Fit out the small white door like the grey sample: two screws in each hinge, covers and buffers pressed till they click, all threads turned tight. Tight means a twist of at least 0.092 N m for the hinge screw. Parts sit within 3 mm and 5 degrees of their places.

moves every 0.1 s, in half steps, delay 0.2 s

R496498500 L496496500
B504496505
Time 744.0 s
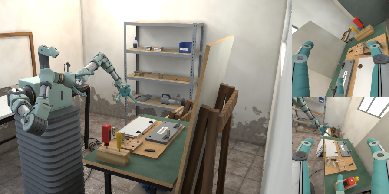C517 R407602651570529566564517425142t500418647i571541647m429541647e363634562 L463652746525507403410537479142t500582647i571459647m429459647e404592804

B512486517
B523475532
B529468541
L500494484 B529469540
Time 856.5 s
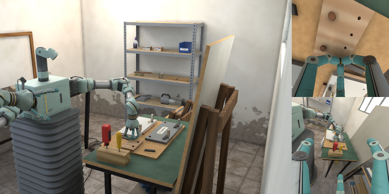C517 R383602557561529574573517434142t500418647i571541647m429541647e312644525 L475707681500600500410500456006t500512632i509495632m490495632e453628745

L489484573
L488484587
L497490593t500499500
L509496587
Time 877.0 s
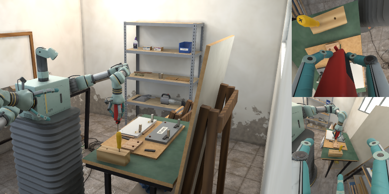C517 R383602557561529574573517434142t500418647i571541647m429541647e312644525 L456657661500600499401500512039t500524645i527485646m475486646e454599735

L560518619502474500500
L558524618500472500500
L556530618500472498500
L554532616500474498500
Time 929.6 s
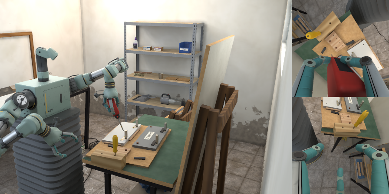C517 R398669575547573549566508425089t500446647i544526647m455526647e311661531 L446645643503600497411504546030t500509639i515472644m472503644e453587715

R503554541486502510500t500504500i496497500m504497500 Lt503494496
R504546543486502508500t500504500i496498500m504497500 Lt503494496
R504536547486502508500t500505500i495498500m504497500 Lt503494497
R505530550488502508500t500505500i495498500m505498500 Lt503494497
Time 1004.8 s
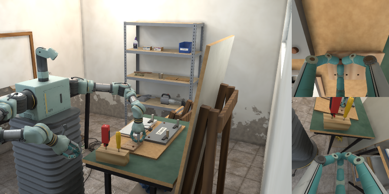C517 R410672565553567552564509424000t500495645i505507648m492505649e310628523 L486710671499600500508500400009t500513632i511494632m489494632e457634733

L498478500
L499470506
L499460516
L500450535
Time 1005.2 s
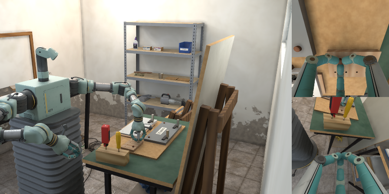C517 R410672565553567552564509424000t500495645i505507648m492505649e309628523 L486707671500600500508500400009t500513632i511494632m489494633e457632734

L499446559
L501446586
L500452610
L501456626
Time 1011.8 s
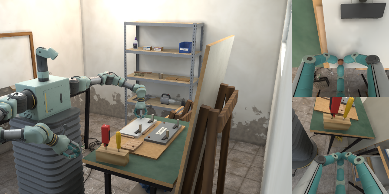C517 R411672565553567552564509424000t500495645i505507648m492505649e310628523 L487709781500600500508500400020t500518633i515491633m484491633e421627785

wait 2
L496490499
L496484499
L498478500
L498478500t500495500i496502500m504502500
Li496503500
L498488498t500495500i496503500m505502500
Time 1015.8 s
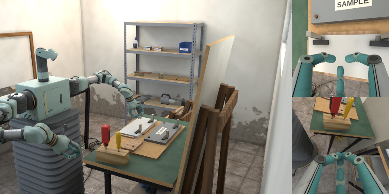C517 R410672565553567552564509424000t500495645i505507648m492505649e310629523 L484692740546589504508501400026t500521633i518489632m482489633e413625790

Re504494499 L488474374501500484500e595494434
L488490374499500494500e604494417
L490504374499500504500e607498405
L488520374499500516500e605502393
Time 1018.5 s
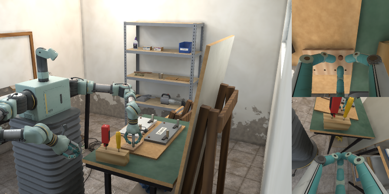C517 R410672565553567552564509424000t500495645i505507648m492505649e310627523 L478706655500600500508500400026t500521633i518489632m482489633e459633722

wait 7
L498502502
L498508500
L498514500
L500518500
L500518500
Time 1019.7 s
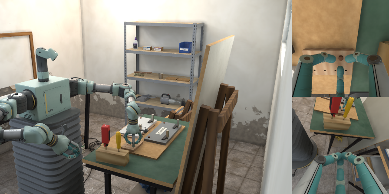C517 R410672565553567552564509424000t500495645i505507648m492505649e310627523 L478707655500600500508500400026t500521633i518489632m482489633e459634722

L500516500
hold
hold
hold
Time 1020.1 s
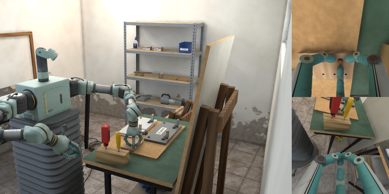C517 R410672565553567552564509424000t500495645i505507648m492505649e310627523 L478710655500600500508500400026t500521632i518490632m482489632e459636721

Lt500495500i496502500m504503500
hold
Lt500495500
Lt500496500i496502500m504502500
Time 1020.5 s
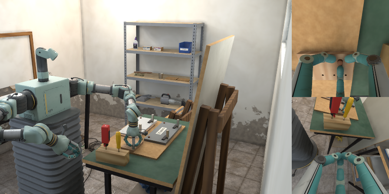C517 R410672565553567552564509424000t500495645i505507648m492505649e310627523 L478710655500600500508500400020t500518632i516491632m484491632e459636721

Li496502501m504502501
Lt500497501
Lt500496500i496502500m499500500
Lt500496500i500501500m499499500
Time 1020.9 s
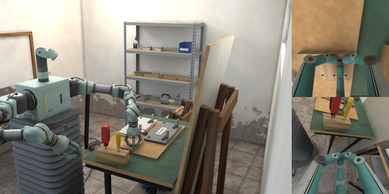C517 R410672565553567552564509424000t500495645i505507648m492505649e310627523 L478710655500600500508500400012t500514632i512493633m488493633e459636721

L499502504t500500499i498501499m502501499
Lt500499498i496503497m506503497
Lt500499498m507504497
Lm505503497
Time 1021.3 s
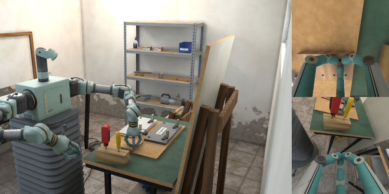C517 R410672565553567552564509424000t500495645i505507648m492505649e310627523 L478710655500600500508500400010t500512632i511493632m488493632e459636721

hold
Lm504502498
hold
hold
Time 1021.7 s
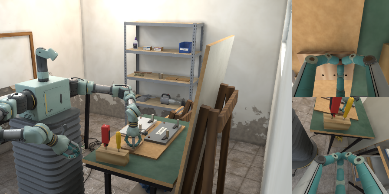C517 R410672565553567552564509424000t500495645i505507648m492505649e310627523 L478710655500600500508500400009t500512632i511494632m489494632e459636721

L498494502
L498490502
L500484502
L499482504
L496480511
L490480521
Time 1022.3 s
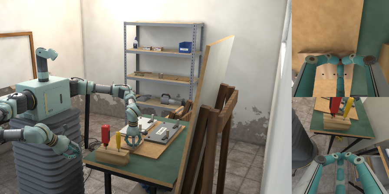C517 R410672565553567552564509424000t500495645i505507648m492505649e310627523 L478709655500600500508500400009t500513632i511494632m489494632e459635721

L484474542
L476470565
L467462592
L460460611
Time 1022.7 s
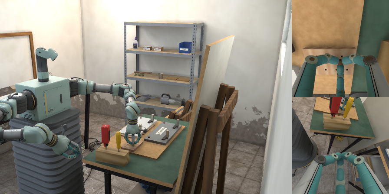C517 R410672565553567552564509424000t500495645i505507648m492505649e310627523 L477706659500600500508500400009t500513632i511494632m489494632e458632728

L456462620
L455474626
L455490626
L455506626
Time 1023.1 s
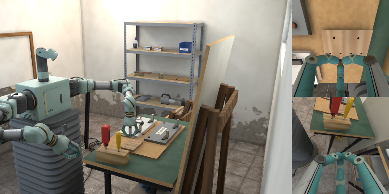C517 R410672565553567552564509424000t500495645i505507648m492505649e309627523 L470699678501600500508500400009t500513632i511494632m489494632e452628748

L453520624
L456530620
L460532607
L466530589i495501498
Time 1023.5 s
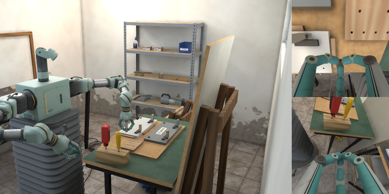C517 R410672565553567552564509424000t500495645i505507648m492505649e310627523 L462701699500600500508500400009t500513632i511494632m489494632e440628768

L474522562
L485516540
L492508519
hold
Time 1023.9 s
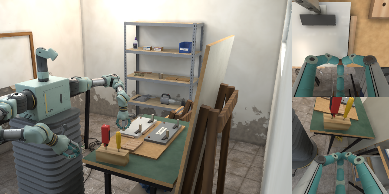C517 R410672565553567552564509424000t500495645i505507648m492505649e310627523 L457706714500600500508500400009t500513632i511494632m489494632e431629778

hold
hold
hold
hold
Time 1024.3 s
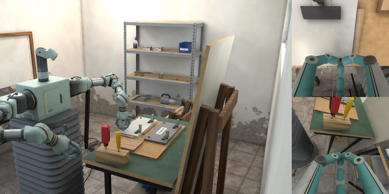C517 R410672565553567552564509424000t500495645i505507648m492505649e310627523 L456707716500600500508500400009t500513632i511494632m489494632e430629778

hold
hold
L498498498
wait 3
L498496502
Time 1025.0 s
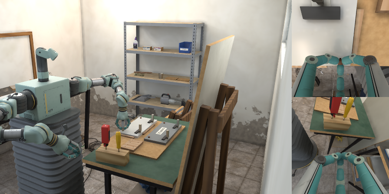C517 R410672565553567552564509424000t500495645i505507648m492505649e310627523 L456707716500600500508500400009t500513632i511494632m489494632e430629778

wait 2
L498500502
hold
L498504502
L498504502
L498504500
L498504500
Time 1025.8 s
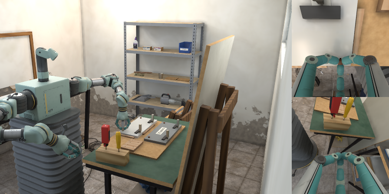C517 R410672565553567552564509424000t500495645i505507648m492505649e310627523 L456708716500600500508500400009t500513632i511494632m489494632e430629778

hold
L498502502
hold
hold
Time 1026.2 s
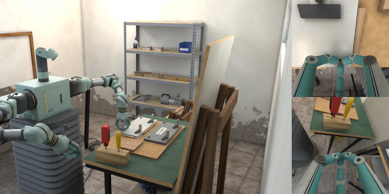C517 R410672565553567552564509424000t500495645i505507648m492505649e310627523 L456709716500600500508500400009t500513632i511494632m489494632e430629778

hold
hold
hold
L498498500
hold
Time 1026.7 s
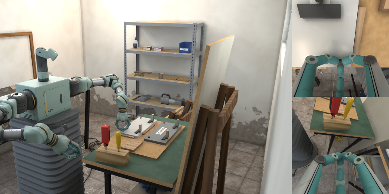C517 R410672565553567552564509424000t500495645i505507648m492505649e310627523 L456709716500600500508500400009t500513632i511494632m489494632e430629778

hold
L498500500t500495498i492505494m509505494
L498504500t500495497
Lt500498499i497501498m503502498
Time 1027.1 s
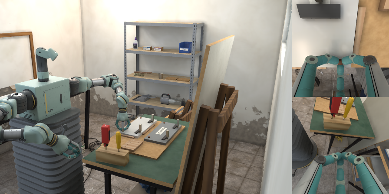C517 R410672565553567552564509424000t500495645i505507648m492505649e310627523 L456709716500600500508500400009t500512632i511494632m489494632e430629778

Lt500501500i501499500m499499500
L498498502t500503500i502498500m498499500
Lt500504500i503498500m497498500
Li503498500m497498500
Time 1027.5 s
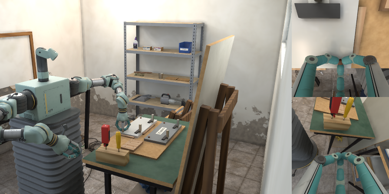C517 R410672565553567552564509424000t500495645i505507648m492505649e310627523 L456709715500600500508500400011t500513632i512493632m488494632e430629778

Lt500502500
Lt500501500
Lt500501500i501499500
hold
hold
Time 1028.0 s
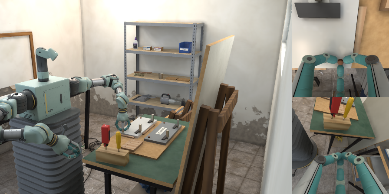C517 R410672565553567552564509424000t500495645i505507648m492505649e310627523 L456710716500600500508500400019t500517632i515491632m485491632e430629778

hold
L498496500
L498490500
L498484500t500501501
L498480502
L498480502t500496500i497502500m504502500
L498484502t500495500i496503500
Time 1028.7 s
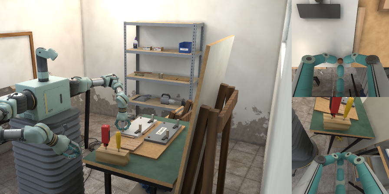C517 R411672565553567552564509424000t500495645i505507648m492505649e310627523 L456708716500600500508500400019t500518633i515491632m485491632e430629778

Lt500495500m504502500
Lt500496500i496503500m504502500
Lt500496500i496502500m504502500
Lt500496500i496502500m504502500
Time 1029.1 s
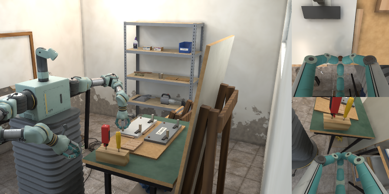C517 R410672565553567552564509424000t500495645i505507648m492505649e310627523 L456706716500600500508500400010t500512633i511494632m489494633e430628778

L498500500t500496500i496502500m504503500
Ri494495497 L498504500t500495500i496502500m504503500
L498510500t500495500i496503500m504503500
L498514502t500498499i498502498m503501498
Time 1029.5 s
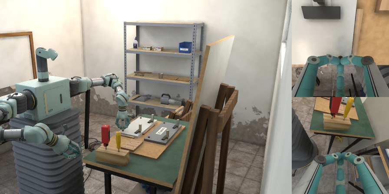C517 R410672565553567552564509424000t500495645i505507648m492505649e310627523 L456706716500600500508500400001t500508633i507496633m493496633e430629778

L498518502t500497498i496503497m505503497
Ri495496497 L498524502t500492494i490506492m511506492
L498530502t500488492i484510487m517510487
L500534502t500486490i482511484m519511484
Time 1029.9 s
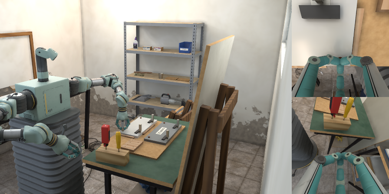C517 R410672565553567552564509424000t500495645i505507648m492505649e310627523 L456708715501600500508500400000t500507632i507495632m493496633e430629778

L498536502
Li483511487
Lm517511487
hold
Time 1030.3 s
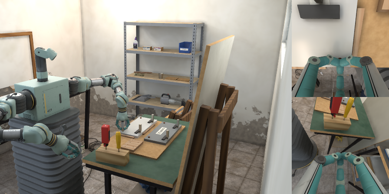C517 R410672565553567552564509424000t500495645i505507648m492505649e310627523 L456708715501600500509500400000t500505630i506495630m494496630e430629778

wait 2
L497522504
L497512504
L497500504
L497490504t500489493m517510487
L499482504500502498500t500499502i494504498m506504498
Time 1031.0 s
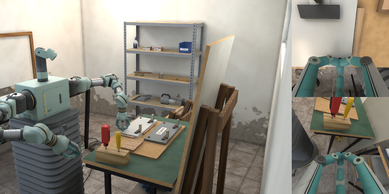C517 R410672565553567552564509424000t500495645i505507648m492505649e310628523 L456708715500600500508500400000t500505631i506496631m494496631e430629778

L502474502499500496500t500525513i519490512m482490512
L508458501500500490500t500541515i538479515m464479514
L516444501501500482500t500543512i539478512m462478512
L528426503503500472500
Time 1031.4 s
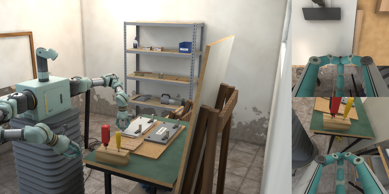C517 R411672565553567552564509424000t500495645i505507648m492505649e310627523 L457705716502600500508500400029t500525643i519489642m482490642e429628779

L536416502502500464500t500512500i512493500
L544408504503500460500
L546408504504500458500
L548406505504500456500
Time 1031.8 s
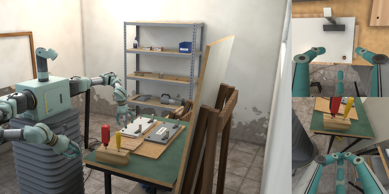C517 R410672565553567552564509424000t500495645i505507648m492505649e310627523 L464691716521598501508500400088t500552647i545474647m455474647e427626781

L546408504502500456500
L542416504503500460500
L536426502502500466500
L526446503503500474500
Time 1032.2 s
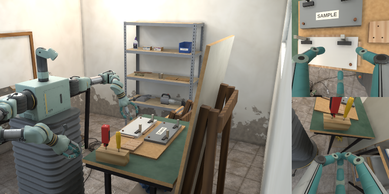C517 R410672565553567552564509424000t500495645i505507648m492505649e310627523 L473675717546589503508499400089t500553647i546474647m455474647e425623782

L518462501502500480500
L508480501
hold
hold
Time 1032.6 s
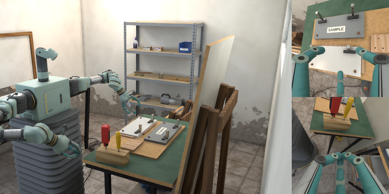C517 R410672565553567552564509424000t500495645i505507648m492505649e310627523 L477667717557582504508500400089t500553647i546474647m455474647e425623782

Ri496496497
hold
Rt500501500m505499497
Rt500486505i512505504m490508504
Rt500451508i543523507m462524507
Rt500433503i560534502m444534502
Rt500442497i551529498m446531495
Rt500469495i529516494 L498496502
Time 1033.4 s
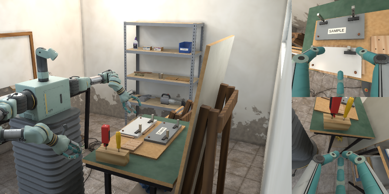C517 R410672565553567552564509424049t500467653i527518655m473517655e310627523 L477667717557582504508500400089t500553647i546474647m455474647e425623782

Rt500485495i514507493
Rt500495498i510505495
Rt500496498i505502496m498500498
hold
